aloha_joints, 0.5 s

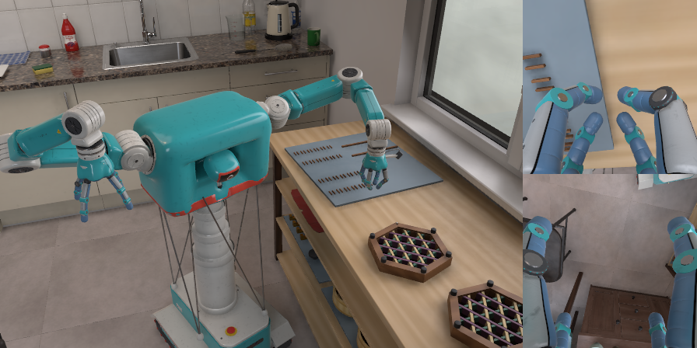R joints 169 108 -128 110 120 -115 -1, 304 -446 344, 0 0 -100, 83 56 0, 126, tips 0 -73 123, 72 0 123, 0 72 123, -72 0 123. L joints 59 99 -62 115 -83 76 51, 387 454 72, 1 0 -100, 94 33 1, 25, tips 0 19 123, 19 0 123, 0 -19 123, -19 0 123. Torso joints 314. Base. Camera 1308 -701 974, -70 51 -51, 60 80 -3
[1.036, 1.724, -1.074, 2.012, -1.449, 1.328, 0.896, 0.20, 0.000, 0.019, 0.123, 0.019, 0.000, 0.123, 0.000, -0.019, 0.123, -0.019, 0.000, 0.123, 2.944, 1.882, -2.237, 1.917, 2.099, -2.011, -0.016, 1.00, 0.000, -0.073, 0.123, 0.072, 0.000, 0.123, 0.000, 0.072, 0.123, -0.072, 0.000, 0.123, 0.314, 0.000, 0.000, 0.000]

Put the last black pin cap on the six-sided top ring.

[0.907, 2.148, -1.285, 2.025, -1.254, 1.041, 0.830, 0.20, 0.000, 0.020, 0.123, 0.019, 0.000, 0.123, 0.000, -0.019, 0.123, -0.019, 0.000, 0.123, 2.943, 1.883, -2.238, 1.919, 2.098, -2.009, -0.016, 1.00, 0.000, -0.073, 0.123, 0.072, 0.000, 0.123, 0.000, 0.072, 0.123, -0.072, 0.000, 0.123, 0.315, 0.000, 0.000, 0.000]
